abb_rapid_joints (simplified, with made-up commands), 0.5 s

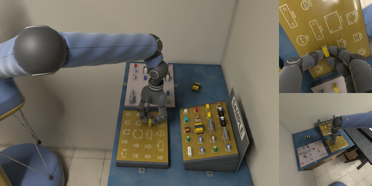R joints 10 123 -29 112 -64 27 3, 440 -754 42, -5 4 -100, -22 97 5, 7, tips 0 -16 177, 15 16 179, -15 12 177. Torso joints 548. Base. Camera -195 -1270 928, 55 50 -67, 68 -73 0
MoveAbsJ [9.8,123.3,-28.9,111.7,-64.1,27.0,2.6], v10, fine, tool0;
g_MoveTo 7.1;
Set_thumb [0.0,-15.8,177.0];
Set_index [15.2,15.6,178.9];
Set_middle [-15.2,12.0,177.2];
Set_torso [548.3];
Set_base [0.0,0.0,0.0];

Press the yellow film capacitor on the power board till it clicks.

MoveAbsJ [10.0,123.8,-28.6,111.6,-64.4,27.6,2.5], v20, fine, tool0;
g_MoveTo 13.2;
Set_thumb [0.0,-18.1,177.1];
Set_index [15.2,17.3,177.9];
Set_middle [-15.2,15.6,177.7];
Set_base [-0.1,0.1,0.0];
